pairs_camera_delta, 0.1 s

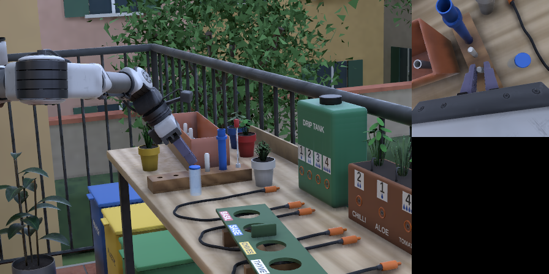R -36 52 1650, 58 78 24, 10 22 -97, 15. Base. Camera 467, -5 -98 -21

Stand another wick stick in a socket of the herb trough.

position x=+0 y=-1 z=+0 rotation rx=+0.0 ry=+0.1 rz=+0.0 grip=-7
